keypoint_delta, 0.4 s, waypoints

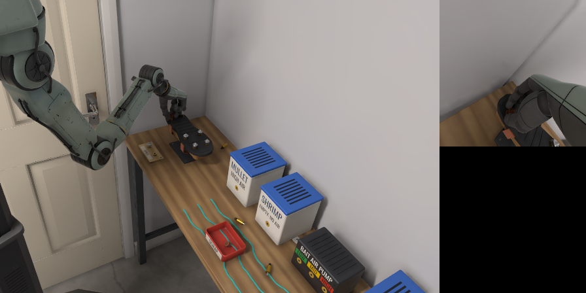R -119 893 1322, 0 100 0, 61 0 79, 12, tips 20 41 149, 31 71 150, 8 73 149, -13 48 79. Base. Camera 1014, 6 62 79, 100 -9 0

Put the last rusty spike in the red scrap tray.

R501500500516499506484499495t500518495i499493498m499493498r500500494 B500500500
